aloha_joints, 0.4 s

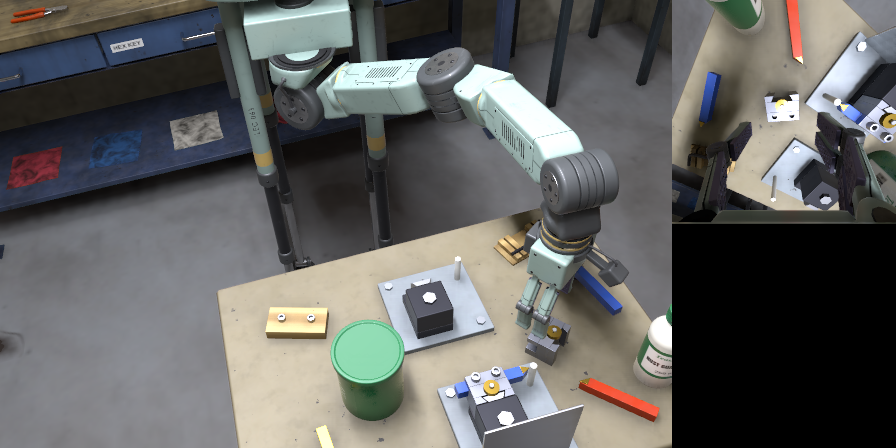R joints -53 113 97 45 68 102 -36, 798 316 108, -1 -1 -100, 67 -74 0, 80. Torso joints 592. Base. Camera 1336 40 903, -69 -2 -72, 9 99 -11
[-0.919, 1.976, 1.686, 0.783, 1.195, 1.783, -0.621, 0.67, 0.592, 0.000, 0.000, 0.000]

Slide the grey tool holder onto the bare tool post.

[-0.883, 1.966, 1.705, 0.714, 1.210, 1.784, -0.652, 0.67, 0.592, 0.000, 0.000, 0.000]
